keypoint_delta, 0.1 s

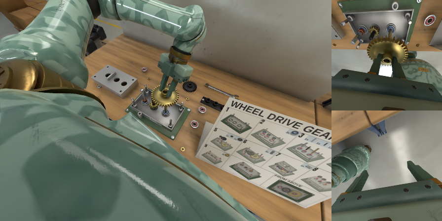R 444 407 -356, 1 100 -1, 77 -1 -64, 110. L 0 336 280, -32 90 -29, 68 0 -73, 29. Base. Head 40 60. Camera 536, 0 87 50, 100 0 0

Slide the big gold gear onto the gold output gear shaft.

R500500499500500501500500501 L501503503485498515522498471
